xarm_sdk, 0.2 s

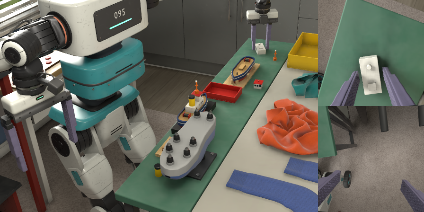R 341 -467 1048, 0 0 -100, -10 -100 0, 128. L 246 756 823, 0 0 -100, 78 63 0, 50. Base. Camera 1089 -901 1641, -57 64 -52, 77 63 -7
right.set_servo_cartesian([341.0, -467.1, 1048.4, -179.8, 0.0, -5.5])
right.set_gripper_position(850)
left.set_servo_cartesian([246.3, 756.2, 823.0, -179.8, 0.0, 129.1])
left.set_gripper_position(331)
base.move(0.0, 0.0, 0.0)

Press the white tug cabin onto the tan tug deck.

right.set_servo_cartesian([341.0, -467.2, 1048.3, -179.8, 0.0, -5.5])
left.set_servo_cartesian([246.2, 756.0, 821.3, -179.9, 0.0, 129.0])
base.move(-0.2, 0.0, 0.0)
